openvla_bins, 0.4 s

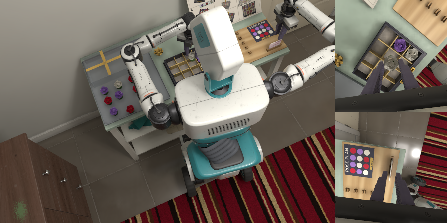R 573 -395 1557, 10 39 92, 38 83 -40, 22. L 126 -299 1579, 11 39 91, 92 31 -24, 40. Base. Camera 1461, -11 -39 -92

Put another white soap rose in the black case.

128 128 128 128 128 128 44 129 131 134 128 128 128 71 128 128 128
